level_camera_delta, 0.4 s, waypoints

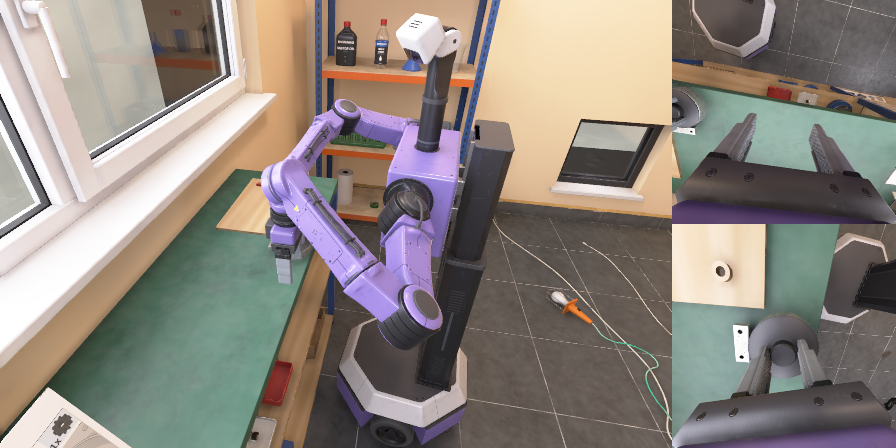R -108 664 893, 0 100 0, 100 0 10, 38. L -88 557 647, 0 100 0, -17 0 -99, 74. Base. Camera 1528, 1 57 82, 100 -2 0

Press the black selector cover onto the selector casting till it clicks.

R513428521500500501522 L500500500 B500500500
